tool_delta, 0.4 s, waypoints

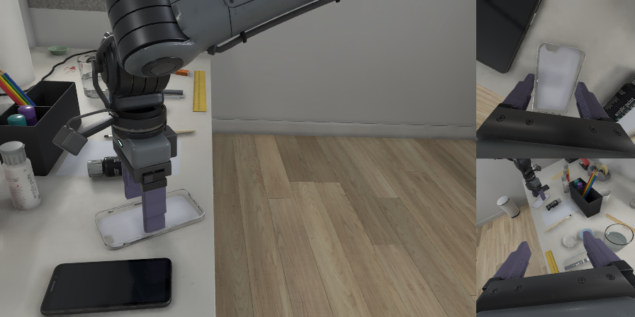R -149 121 959, -8 53 -84, -98 12 17, 94. L -114 342 427, -1 100 -1, -52 0 85, 73. Base. Camera 374, 3 51 86, 100 -7 0

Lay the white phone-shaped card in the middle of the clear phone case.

R500500500 L493499462500524500509 B500500500
